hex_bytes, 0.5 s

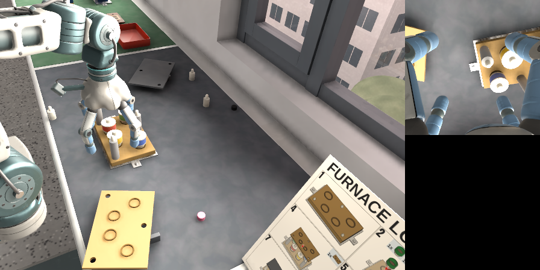R -194 530 626, 0 100 0, 48 0 88, 121, tips 0 -71 158, 69 0 158, 0 69 159, -69 0 158. Base. Camera 667, 4 64 76, 100 -6 0

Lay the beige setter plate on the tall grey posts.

5A35917D28177FD8EC00080064E74699680074A80099574D66A80073E800800800
